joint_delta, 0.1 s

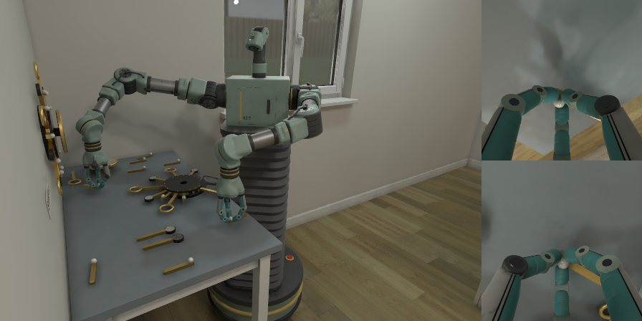R joints -40 108 4 84 -87 64 -114, 372 -617 880, 0 0 -100, 2 -100 0, 8, tips 0 -9 146, 10 5 146, -13 8 146. L joints 87 1 -102 67 -116 93 -118, 546 -48 880, 0 0 -100, -92 -39 0, 8, tips 0 8 146, 11 -7 146, -13 -7 146. Torso joints 379. Base. Camera 1403 98 1404, -93 -12 -35, -13 99 1

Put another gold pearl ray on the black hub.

R567509468547476527673492t500514492i482490488m518489489 L516514521581481532690492t500486492i482510489m519510488 B500500500
